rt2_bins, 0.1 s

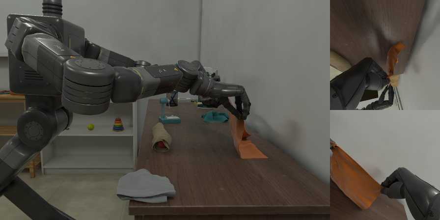R 635 -198 946, 49 9 -87, 87 6 49, 0, tips 14 42 125, 24 49 125, 4 48 126, -13 47 121, -27 49 109. L 638 12 963, 43 -90 3, 14 10 98, 0, tips 16 -41 124, 17 -53 126, 3 -47 124, -13 -47 122, -27 -49 110. Base. Camera 374 -993 1108, 4 98 -18, 100 -3 1

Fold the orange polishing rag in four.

0 121 128 122 128 126 128 255 128 128 128 128 128 128 128 128 128 128 128 128 128 128 128 121 128 123 130 124 126 255 128 128 128 128 128 128 128 128 128 128 128 128 128 128 128 128 128 128
